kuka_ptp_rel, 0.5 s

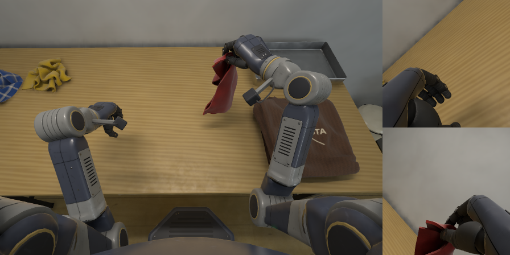R joints -4 19 9 117 37 -68 -28, 532 -105 1110, 55 33 -77, 66 40 64, 0, tips 14 52 123, 15 67 125, 6 46 64, -10 43 56, -22 42 51. L joints -11 2 25 125 9 -91 -13, 408 245 948, 0 0 -100, -100 2 0, 40, tips 15 -19 124, 21 -74 125, 4 -74 125, -12 -75 121, -27 -77 109. Torso joints 639. Base. Head 0 60. Camera 99 0 1483, 50 0 -87, 0 -100 0

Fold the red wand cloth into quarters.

R: PTP_REL {A1 -7.57, A2 3.30, A3 -1.72, A4 2.11, A5 -17.12, A6 14.98, A7 12.80}
L: GRIP(39.9)
